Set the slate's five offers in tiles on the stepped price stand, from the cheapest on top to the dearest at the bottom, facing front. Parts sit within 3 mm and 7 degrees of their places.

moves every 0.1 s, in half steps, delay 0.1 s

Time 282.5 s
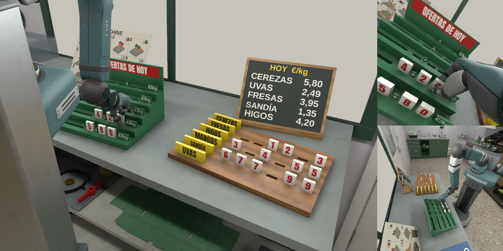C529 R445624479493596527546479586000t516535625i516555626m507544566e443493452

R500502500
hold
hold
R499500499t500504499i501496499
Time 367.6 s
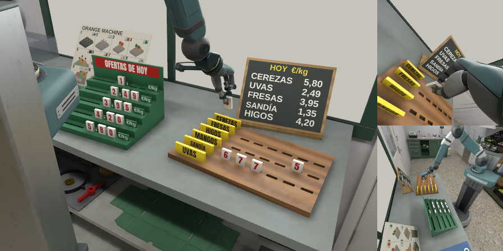C529 R532596468525597498561486578000t515536624i516556625m506544566e474472418

R392482555515496510500
R391484554515494510500
R388486553514492512500
R390486555512492513500
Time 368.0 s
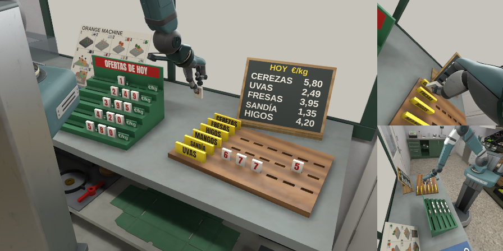C529 R509593480517598510559481578000t515536624i516556625m506544566e463466423

R390488555514492515500
R391490556514492515500
R390494555514492515500
R388496556512490516500
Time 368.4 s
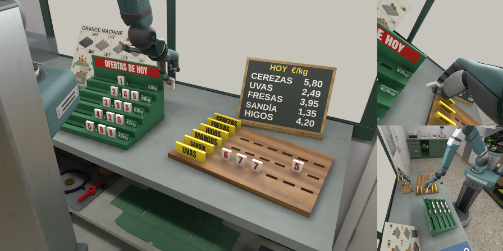C529 R486590492507598521557479580000t515536624i516556625m506544566e453463428

R389498558512490516500
R398504555509492516500
R407510550508492514500
R427516542508494512500
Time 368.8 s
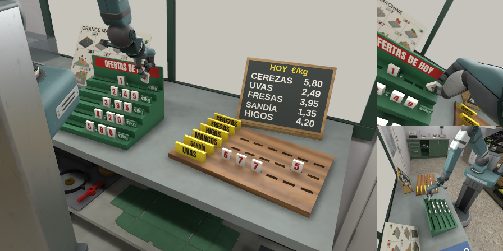C529 R463591504494596528554479582000t515536624i516556625m506544566e443464433

R451520533505496509500
R471518519
hold
hold
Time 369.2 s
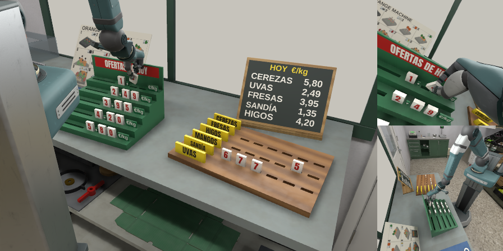C529 R454594510489595531553480582000t515536624i516556625m506544566e439468439

hold
R500502503501500501500
R504512510501504504500
R507522519500506508500
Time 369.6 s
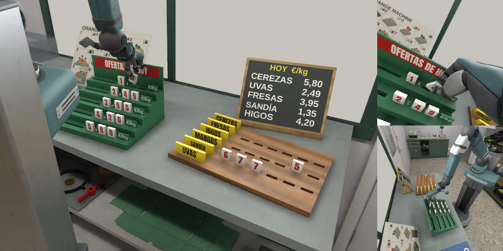C529 R454594510488594531553479582000t515536624i516556625m506544566e439469439

R504524516
R498520510500502503500
R497516508
R497516506501500501500
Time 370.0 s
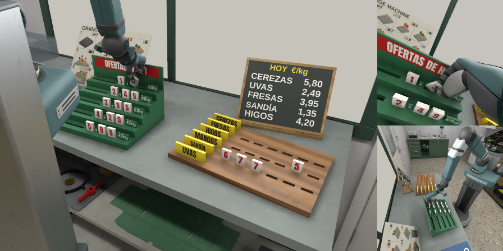C529 R454600513485594531556482581000t515536624i516556625m506544566e440474443

R500514506511502500500
R500512506521504499500
R496508504519498493500t501505499i500496499
R493504504515492486500
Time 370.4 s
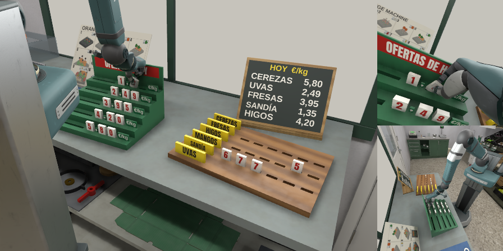C529 R454602515486590540557474578000t515536624i516556625m506544566e440478445

R493502504516490482500
R491504505520490481500
R493506507519492482500
R494506505515492483500
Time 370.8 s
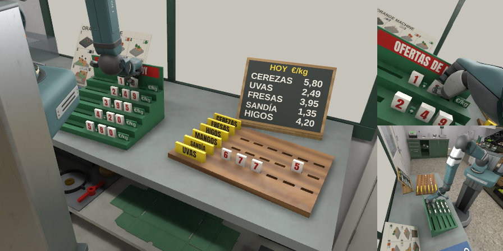C529 R452602516495586551547457577000t515536624i516557626m506544566e440483449

hold
R500502503503498497500
R501502504
hold
